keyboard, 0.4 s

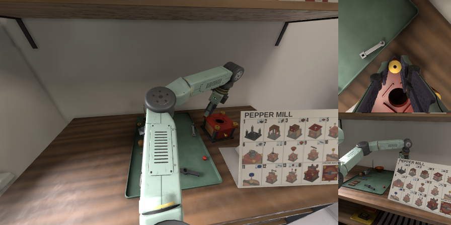R 225 370 542, -20 97 15, 61 0 79, 23. Base. Camera 495, 0 57 82, 100 0 0

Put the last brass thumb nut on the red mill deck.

> f4 x5
